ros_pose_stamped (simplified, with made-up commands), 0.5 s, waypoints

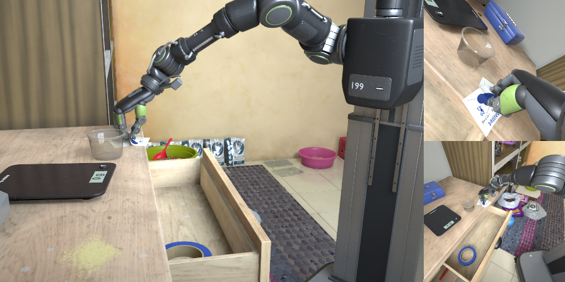R 527 -439 179, 0 -1 -100, 88 -48 1, 1, tips 17 43 111, 24 60 112, 6 62 113, -11 60 112, -28 60 99. Camera 1150 438 473, -70 -66 -28, -69 73 0
pose: {position: {x: 0.5274, y: -0.4391, z: 0.1786}, orientation: {x: 0.861, y: 0.508, z: 0.000, w: 0.005}}
gripper: {position: 0.0013}
thumb: {thumb_x: 0.0171, thumb_y: 0.0435, thumb_z: 0.1109}
index: {index_x: 0.0243, index_y: 0.0602, index_z: 0.1119}
middle: {middle_x: 0.0063, middle_y: 0.0619, middle_z: 0.1133}
ring: {ring_x: -0.0112, ring_y: 0.0600, ring_z: 0.1117}
little: {little_x: -0.0279, little_y: 0.0597, little_z: 0.0992}

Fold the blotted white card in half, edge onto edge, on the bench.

pose: {position: {x: 0.5163, y: -0.4576, z: 0.1694}, orientation: {x: 0.861, y: 0.508, z: 0.001, w: 0.001}}
gripper: {position: 0.0000}
thumb: {thumb_x: 0.0183, thumb_y: 0.0504, thumb_z: 0.1082}
index: {index_x: 0.0239, index_y: 0.0554, index_z: 0.1105}
middle: {middle_x: 0.0063, middle_y: 0.0616, middle_z: 0.1133}
ring: {ring_x: -0.0113, ring_y: 0.0584, ring_z: 0.1115}
little: {little_x: -0.0278, little_y: 0.0596, little_z: 0.0994}
